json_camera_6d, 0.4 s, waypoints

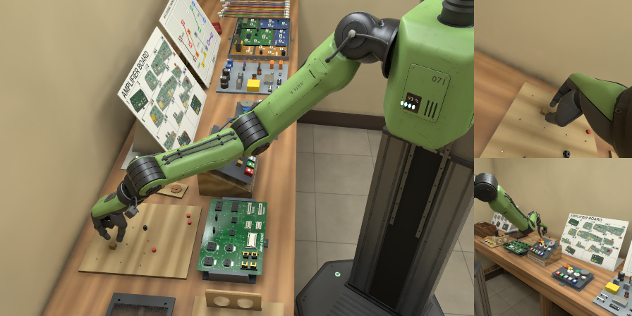R -302 191 1114, 0 81 58, -97 -14 20, 6, tips 15 32 125, 16 62 125, 6 44 75, -10 40 66. Base. Camera 894, -2 -77 -64
{"arm": {"position": [-0.302, 0.191, 1.114], "rotation": [-0.244, 0.563, -0.790, -0.970, -0.140, 0.200], "gripper": 0.006, "thumb": [0.015, 0.032, 0.125], "index": [0.016, 0.062, 0.125], "middle": [0.006, 0.044, 0.075], "ring": [-0.010, 0.040, 0.066]}, "base": [0.000, 0.000, 0.000]}

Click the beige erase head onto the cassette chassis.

{"arm": {"position": [-0.308, 0.200, 1.110], "rotation": [-0.213, 0.567, -0.796, -0.977, -0.119, 0.177], "gripper": 0.006, "thumb": [0.015, 0.032, 0.124], "index": [0.015, 0.063, 0.125], "middle": [0.006, 0.044, 0.075], "ring": [-0.010, 0.040, 0.066]}, "base": [0.000, 0.000, 0.000]}
